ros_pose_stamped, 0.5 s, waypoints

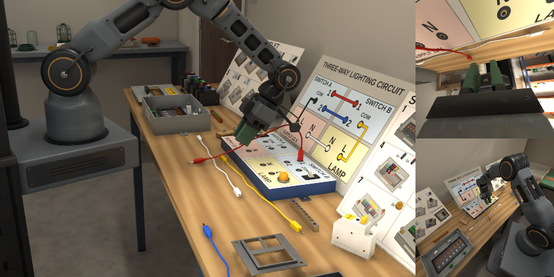R 422 -214 99, -48 24 -85, -45 -89 0, 23. Base. Camera -266 -1045 492, 54 77 -35, 82 -57 1
pose: {position: {x: 0.4221, y: -0.2142, z: 0.0985}, orientation: {x: -0.934, y: 0.223, z: 0.270, w: 0.066}}
gripper: {position: 0.0226}
base: {forward: 0.0000, left: 0.0000, turn_left: 0.000}

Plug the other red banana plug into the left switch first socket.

pose: {position: {x: 0.4078, y: -0.1883, z: 0.0910}, orientation: {x: -0.856, y: 0.294, z: 0.402, w: 0.137}}
base: {forward: 0.0003, left: 0.0000, turn_left: 0.000}
